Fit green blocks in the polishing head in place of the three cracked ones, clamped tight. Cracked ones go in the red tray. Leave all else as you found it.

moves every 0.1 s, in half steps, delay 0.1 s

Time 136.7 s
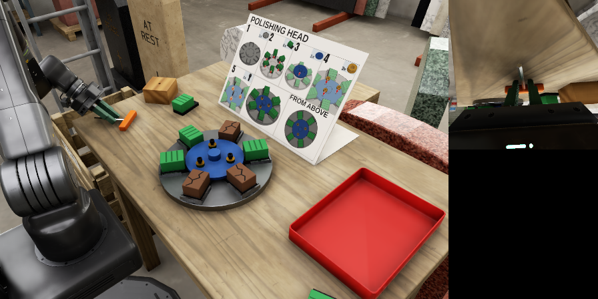C540 R403656480569571486519500598026e371539438

hold
R501498498500500500540
R501490498500500500540
R501482498502500501540
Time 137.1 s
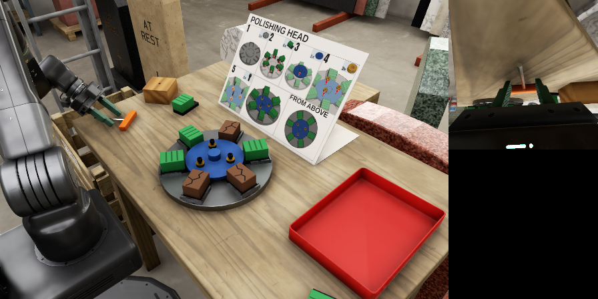C540 R403656480569571486519500598059e371538438

R502476497502500507540
R504476498503500512523
R507484498505498522500
R507494498506500531500
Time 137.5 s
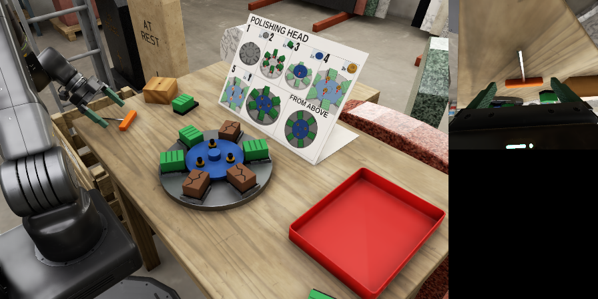C540 R403651480564575488519500598110e374534434

R507498498507500533500
R507502498507500533500
R508502496507500533500
R507500498507500533500
